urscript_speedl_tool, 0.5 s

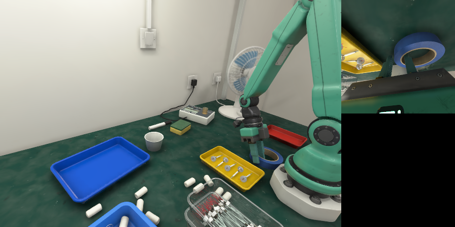R 355 388 510, 22 88 -42, 82 7 58, 31. Camera 409, 3 41 91, 100 -6 0

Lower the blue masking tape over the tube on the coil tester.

speedl(in_tool([0.000, 0.000, -0.030, 0.00, 0.00, 0.00]), a=5)
rq_move(253)
